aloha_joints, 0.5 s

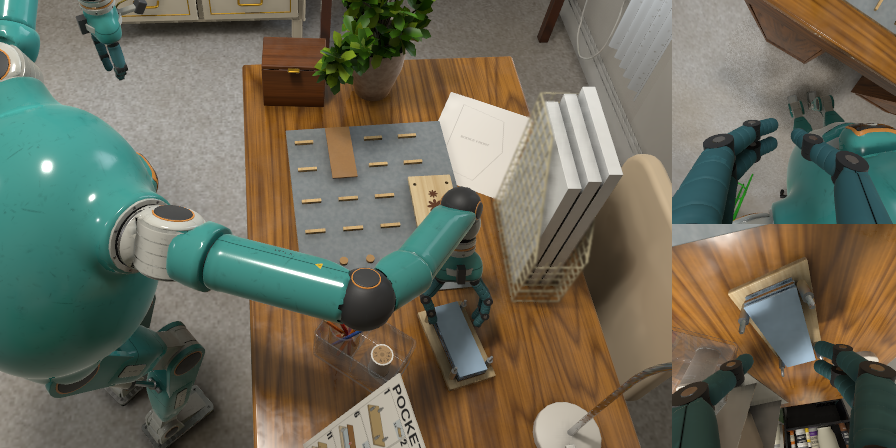R joints 82 92 -71 84 -101 97 -121, 431 -599 86, -30 -40 -86, 71 -70 8, 67, tips 0 -43 145, 12 41 147, -12 41 147. L joints 132 74 -52 137 -43 99 -3, 252 149 321, 0 1 -100, -26 -97 0, 14, tips 0 16 146, 12 -14 147, -12 -14 147. Torso joints 398. Base. Camera -173 -789 1271, 42 35 -84, 70 -71 5
[2.301, 1.293, -0.906, 2.395, -0.755, 1.733, -0.059, 0.11, 0.000, 0.016, 0.146, 0.012, -0.014, 0.147, -0.012, -0.014, 0.147, 1.436, 1.614, -1.239, 1.458, -1.756, 1.695, -2.120, 0.53, 0.000, -0.043, 0.145, 0.012, 0.041, 0.147, -0.012, 0.041, 0.147, 0.398, 0.000, 0.000, 0.000]

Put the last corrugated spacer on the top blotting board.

[2.301, 1.293, -0.905, 2.395, -0.754, 1.733, -0.058, 0.11, 0.000, 0.017, 0.146, 0.012, -0.015, 0.146, -0.012, -0.015, 0.146, 1.661, 1.307, -1.369, 1.101, -1.416, 1.904, -1.410, 0.53, 0.000, -0.043, 0.145, 0.012, 0.042, 0.147, -0.012, 0.041, 0.146, 0.398, 0.000, 0.000, 0.000]
